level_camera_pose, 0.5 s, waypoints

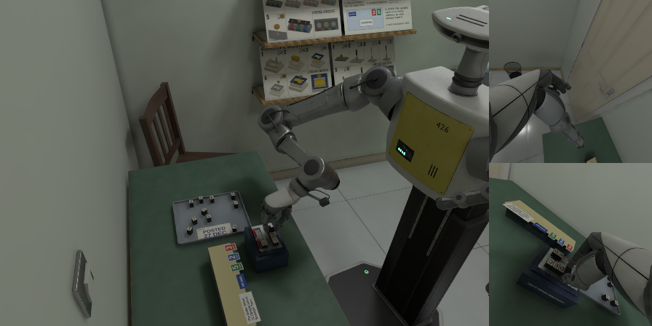R 84 833 756, -15 99 -4, -95 -16 -27, 4, tips 16 36 134, 17 64 135, 7 48 68, -11 47 60. L 292 356 301, -75 66 3, -20 -27 94, 104, tips 9 10 133, 25 -112 135, 6 -113 135, -11 -113 131. Base. Camera 939, 0 61 80, 100 0 0
R521708439485599496405484473004t500500500i500500500m500500500r500500500 L573589325425566503480473594104t500500500i500500500m500500500r500500500 B500500500

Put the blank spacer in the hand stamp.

R522709439488599497405487473000t501513495i502487495m500499500r500499500
